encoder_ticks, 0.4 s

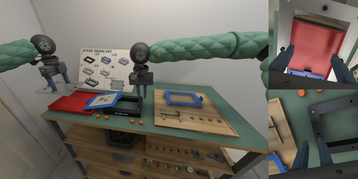R joints 117 42 -101 127 -69 89 -82, 561 -105 90, -3 -7 -100, 29 96 -8, 20. L joints 97 61 -78 113 100 -105 -53, 686 338 115, 0 0 -100, 96 -28 0, 79. Torso joints 456. Base. Camera 150 -11 379, 85 -11 -51, -13 -99 0
3384,2527,903,3489,1268,3060,1119,20,3154,2745,1159,3329,3185,852,1442,79,456,0,0,2048

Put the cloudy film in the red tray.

3395,2368,897,3375,1317,3122,1160,20,3156,2744,1160,3329,3186,850,1443,110,456,0,0,2048
